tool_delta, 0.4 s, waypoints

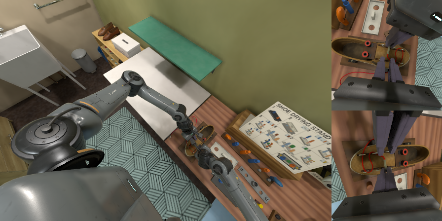R 239 801 80, 18 91 38, 62 -41 68, 5. L 194 789 129, 44 84 -32, -71 10 -69, 14. Base. Camera 922, 0 91 41, 100 0 0

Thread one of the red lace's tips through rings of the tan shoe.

R499506498500510501495 L506498498500496499500 B500500500
